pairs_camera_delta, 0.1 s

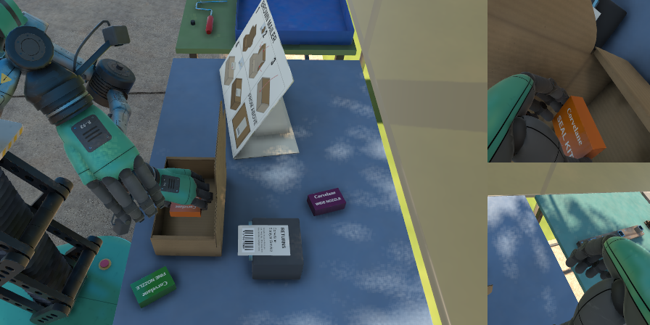R -154 31 595, 12 57 82, 63 59 -50, 75, tips 15 2 125, 21 92 125, 4 92 125, -12 93 122, -27 94 108. L -135 96 935, 1 33 94, -100 -3 2, 66, tips 15 -8 125, 21 -89 126, 4 -89 125, -12 -84 122, -28 -86 109. Base. Camera 876, 0 -65 -76

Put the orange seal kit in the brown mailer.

R: position x=+0 y=+0 z=+0 rotation rx=+0.0 ry=-0.1 rz=+0.0 grip=+1 thumb thumb_x=+0 thumb_y=+0 thumb_z=+0 index index_x=+0 index_y=+0 index_z=+0 middle middle_x=+0 middle_y=+0 middle_z=+0 ring ring_x=+0 ring_y=+0 ring_z=+0 little little_x=+0 little_y=+0 little_z=+0 | L: position x=+1 y=+34 z=+20 rotation rx=+0.8 ry=-0.2 rz=-0.5 grip=-15 thumb thumb_x=+0 thumb_y=-11 thumb_z=+0 index index_x=+0 index_y=+5 index_z=+0 middle middle_x=+0 middle_y=+4 middle_z=+0 ring ring_x=+0 ring_y=+0 ring_z=+0 | base forward=+0 left=+0 turn_left=+0.0
